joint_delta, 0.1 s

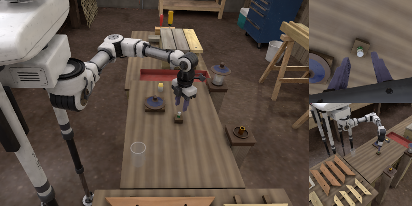R joints -75 94 84 113 -96 -94 -71, 670 143 95, 1 0 -100, 54 -84 0, 40. Torso joints 602. Base. Camera 479 -608 720, 7 77 -63, 100 -5 5

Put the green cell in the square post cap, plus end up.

R495499499505500499495500 B500500500
